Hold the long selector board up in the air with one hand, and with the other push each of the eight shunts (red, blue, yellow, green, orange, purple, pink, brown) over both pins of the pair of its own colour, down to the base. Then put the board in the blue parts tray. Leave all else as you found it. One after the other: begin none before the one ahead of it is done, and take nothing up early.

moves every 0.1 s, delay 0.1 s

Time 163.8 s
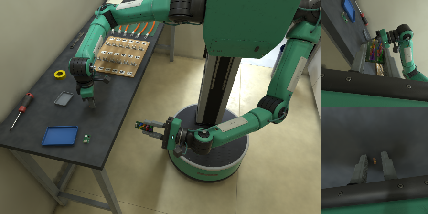C549 R423704429500600500519500402026e436646522 L484677380405501531515413548029e616687410

hold
hold
hold
R501499501500500500490
R501501502
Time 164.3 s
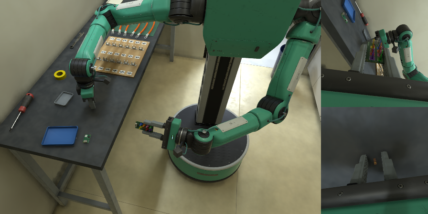C549 R423704429500600500518500402025e436646522 L484677380405501531515413548029e616687410

R501503502
R501504501
R501504501
R501504501
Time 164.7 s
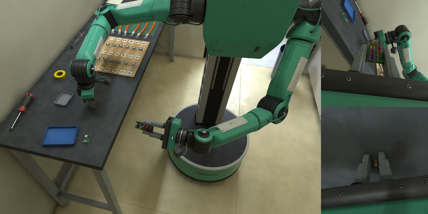C549 R423706430500600501518501402016e436646522 L484677380405501531515413548029e616687410

R501499501
hold
hold
hold
